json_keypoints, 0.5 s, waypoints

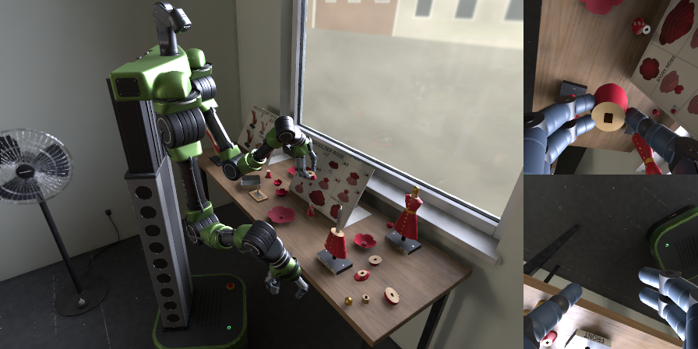R 387 -504 942, 7 15 -99, -91 42 0, 57, tips 0 -38 146, 12 36 146, -12 36 146. L 539 -42 1097, 27 -10 -96, 70 70 13, 27, tips 0 21 145, 12 -23 146, -12 -23 146. Base. Camera 287 -1177 1737, 4 87 -49, 100 -6 -2
{"right": {"points": [379.1, -521.9, 1060.3, 422.3, -519.9, 942.0, 352.7, -487.6, 942.0], "thumb": [0.0, -37.7, 145.7], "index": [11.5, 36.2, 146.4], "middle": [-11.5, 36.3, 146.5]}, "left": {"points": [505.8, -30.1, 1212.3, 555.1, -25.1, 1100.5, 521.9, -58.2, 1094.4], "thumb": [0.0, 21.4, 145.1], "index": [11.5, -23.4, 146.4], "middle": [-11.5, -22.6, 146.5]}, "base": [0.0, 0.0, 0.000]}

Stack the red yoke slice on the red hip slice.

{"right": {"points": [379.0, -521.8, 1060.3, 422.5, -519.9, 942.0, 352.5, -487.4, 942.0], "thumb": [0.0, -37.9, 145.7], "index": [11.5, 36.6, 146.4], "middle": [-11.5, 36.2, 146.5]}, "left": {"points": [601.8, -216.0, 1220.8, 630.2, -243.9, 1106.4, 600.7, -259.1, 1107.6], "thumb": [0.0, 7.6, 140.2], "index": [11.5, -11.5, 142.5], "middle": [-11.5, -10.7, 142.6]}, "base": [0.1, 0.0, 0.000]}
